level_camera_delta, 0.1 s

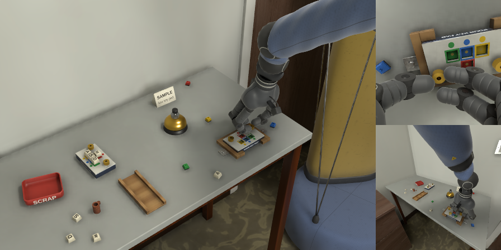R 184 892 1071, -14 98 16, -91 -6 -42, 6, tips 0 -16 159, 15 16 160, -15 9 159. Camera 919, 0 64 77, 100 0 0

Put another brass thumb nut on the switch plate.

R500501500500500500496t500502499i500496498m500500500
